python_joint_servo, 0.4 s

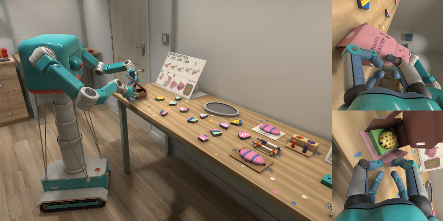R joints 46 39 -64 107 28 -40 114, 492 -33 39, 54 61 -59, 82 -55 18, 27, tips 0 -20 123, 20 0 123, 0 20 123, -21 0 123. L joints 30 30 -24 94 -86 57 -22, 497 79 113, 20 -93 -32, 60 -15 79, 6, tips 0 0 123, 19 0 91, 0 -20 91, -19 0 90. Torso joints 433. Base. Camera 514 -1501 615, 12 90 -42, 99 -13 1
right.servo_j([0.811, 0.683, -1.125, 1.868, 0.482, -0.705, 1.992])
right.gripper.move(0.027)
right.move_thumb(0.000, -0.020, 0.123)
right.move_index(0.020, 0.000, 0.123)
right.move_middle(0.000, 0.020, 0.123)
right.move_ring(-0.021, 0.000, 0.123)
left.servo_j([0.520, 0.529, -0.413, 1.640, -1.494, 0.988, -0.384])
left.gripper.move(0.006)
left.move_thumb(0.000, 0.000, 0.123)
left.move_index(0.019, 0.000, 0.091)
left.move_middle(0.000, -0.020, 0.091)
left.move_ring(-0.019, 0.000, 0.090)
torso.move(0.433)
base.move(0.000, 0.000, 0.000)

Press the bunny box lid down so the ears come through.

right.servo_j([0.842, 0.638, -1.135, 1.785, 0.513, -0.673, 1.966])
right.move_index(0.021, 0.000, 0.123)
left.move_ring(-0.020, 0.000, 0.091)
